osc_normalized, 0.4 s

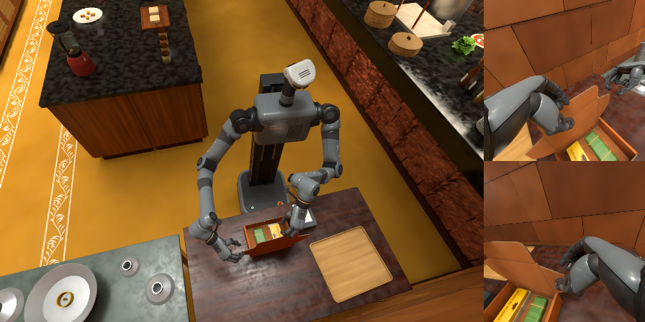R 627 -297 221, -9 74 -67, 99 12 0, 26, tips 17 26 123, 25 68 125, 6 68 124, -13 40 67. L 578 -91 314, 2 -41 -91, -99 11 -7, 26, tips 17 -25 123, 25 -68 125, 6 -68 125, -13 -40 67. Base. Camera 882 -341 1419, -52 8 -85, 13 99 2

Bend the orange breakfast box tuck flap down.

[0.003, 0.001, 0.003, 0.000, 0.000, 0.000, 0.46, 0.000, 0.000, 0.000, 0.000, 0.000, 0.000, 0.000, 0.000, 0.000, 0.000, 0.000, 0.000, 0.176, 0.001, 0.079, -0.142, 0.119, 0.289, 0.46, 0.000, 0.000, 0.000, 0.000, 0.000, 0.000, 0.000, 0.000, 0.000, 0.000, 0.000, 0.000, 0.000, 0.000, 0.000]
